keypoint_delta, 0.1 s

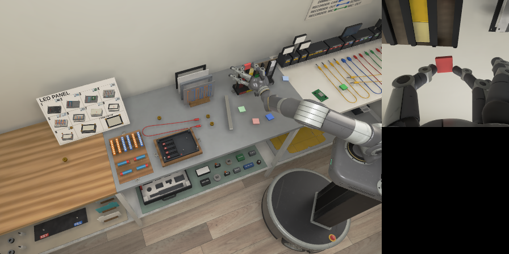R 337 1090 1122, -34 -3 94, -94 -1 -34, 36, tips 0 -32 176, 30 110 168, 0 27 178, -30 110 168. Base. Camera 1334, 0 84 54, 100 0 0

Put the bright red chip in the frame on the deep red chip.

R499509512479495494508497502t500503499i500500500m500495499r500500500 B500500500
